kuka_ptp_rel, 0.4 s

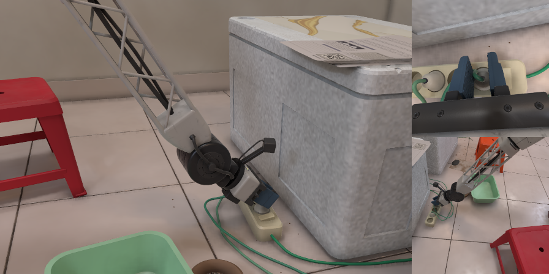R joints 47 93 28 27 -4 -20 4, 788 -828 75, 55 -56 -61, -72 -69 -1, 22. Camera 31 -1067 548, 82 42 -39, 47 -88 2

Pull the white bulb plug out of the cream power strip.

PTP_REL {A1 1.62, A2 1.79, A3 -4.86, A4 4.08, A5 -16.13, A6 -2.73, A7 20.79}
GRIP(0.1)
